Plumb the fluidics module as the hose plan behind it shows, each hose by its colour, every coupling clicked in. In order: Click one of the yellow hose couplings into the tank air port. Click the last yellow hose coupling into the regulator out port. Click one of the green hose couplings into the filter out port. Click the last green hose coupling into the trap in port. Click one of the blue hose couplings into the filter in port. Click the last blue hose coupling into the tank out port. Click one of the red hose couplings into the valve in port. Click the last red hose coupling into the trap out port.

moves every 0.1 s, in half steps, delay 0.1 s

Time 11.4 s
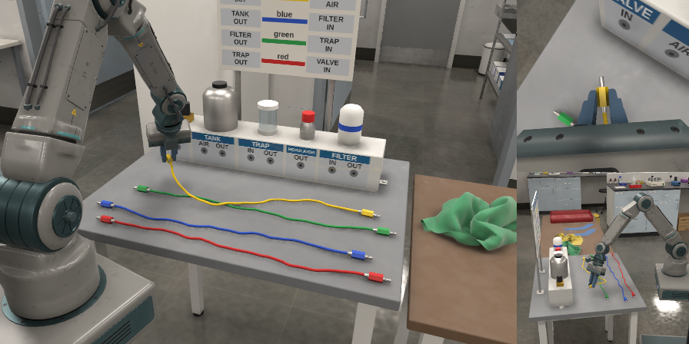C527 R438635532487591540596500529016e428516452

R537506498500536497500
R536506505500536497500
R536506510500538500500
R536508516500538500500
R535512520500536500500
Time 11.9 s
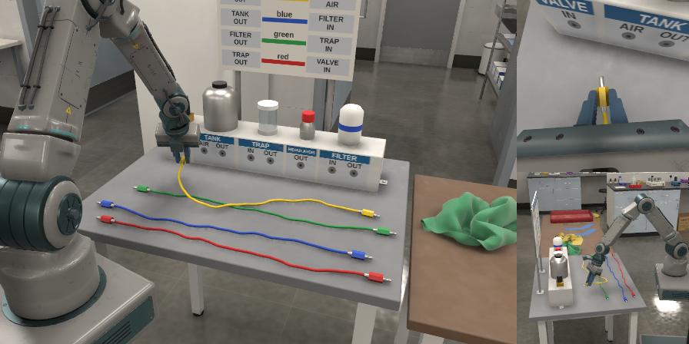C527 R448636533502591542600500495016e423517454

R530510529501534498500
R528510532500530497500
R519506527498522499500
R513504519500516500500
R508500509
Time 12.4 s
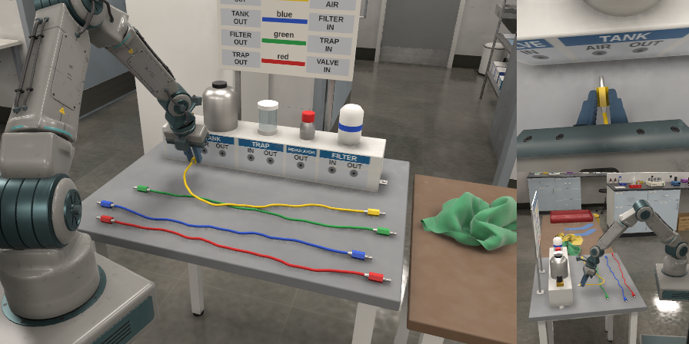C527 R455639540513591540595500469016e413524463

hold
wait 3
R501500498
hold
R501500498
R501500498
